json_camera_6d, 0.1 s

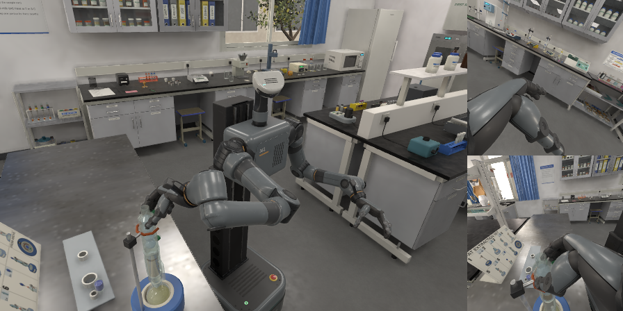R -228 166 756, -64 76 12, -37 -44 82, 35, tips 17 22 123, 26 73 125, 6 73 124, -14 43 57. L 551 295 1130, -32 81 -48, -93 -18 32, 96, tips 17 13 122, 29 -106 123, 6 -107 125, -18 -107 121. Base. Camera 887, 3 -89 -46
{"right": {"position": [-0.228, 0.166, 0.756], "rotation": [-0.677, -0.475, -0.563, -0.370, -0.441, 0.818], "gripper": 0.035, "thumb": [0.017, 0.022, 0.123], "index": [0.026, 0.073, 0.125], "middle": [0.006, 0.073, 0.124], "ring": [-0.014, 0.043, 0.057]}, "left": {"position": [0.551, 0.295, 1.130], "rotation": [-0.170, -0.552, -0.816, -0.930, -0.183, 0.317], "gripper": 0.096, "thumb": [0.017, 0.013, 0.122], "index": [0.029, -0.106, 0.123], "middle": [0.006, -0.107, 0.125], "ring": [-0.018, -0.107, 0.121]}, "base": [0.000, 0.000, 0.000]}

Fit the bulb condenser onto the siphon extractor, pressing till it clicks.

{"right": {"position": [-0.227, 0.162, 0.754], "rotation": [-0.676, -0.478, -0.561, -0.371, -0.438, 0.819], "gripper": 0.020, "thumb": [0.021, 0.057, 0.111], "index": [0.024, 0.054, 0.120], "middle": [0.006, 0.055, 0.118], "ring": [-0.013, 0.043, 0.057]}, "left": {"position": [0.551, 0.294, 1.131], "rotation": [-0.170, -0.553, -0.816, -0.930, -0.183, 0.318], "gripper": 0.096, "thumb": [0.017, 0.013, 0.122], "index": [0.029, -0.106, 0.124], "middle": [0.006, -0.107, 0.125], "ring": [-0.018, -0.107, 0.121]}, "base": [0.000, 0.000, 0.000]}
